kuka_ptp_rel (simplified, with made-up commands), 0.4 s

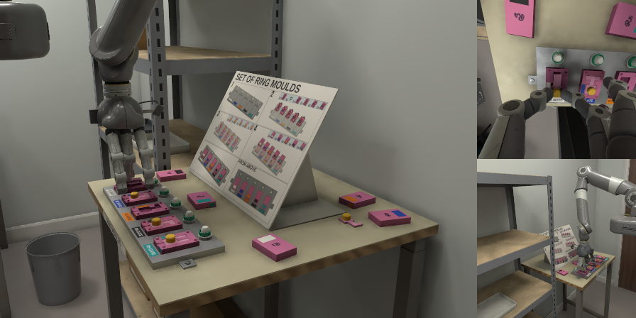R joints 6 62 35 138 79 -41 48, 313 157 56, 0 -4 -100, 1 -100 4, 12, tips 0 -18 176, 30 94 176, 0 17 178, -30 98 175. Torso joints 981. Base. Camera 95 -827 376, 45 85 -28, 89 -46 0

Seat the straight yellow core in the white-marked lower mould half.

PTP_REL {A1 -0.35, A2 1.51, A3 -0.68, A4 -0.75, A5 -1.53, A6 -0.43, A7 0.66}
GRIP(0.0)
